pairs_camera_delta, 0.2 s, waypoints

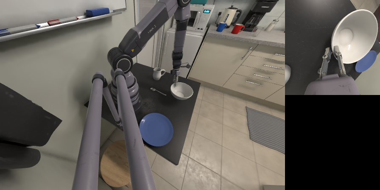R 243 -84 706, 11 86 50, 32 44 -84, 11. Camera 565, 0 -67 -75

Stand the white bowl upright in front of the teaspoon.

position x=-4 y=+19 z=+11 rotation rx=-0.5 ry=+0.7 rz=+0.0 grip=-10
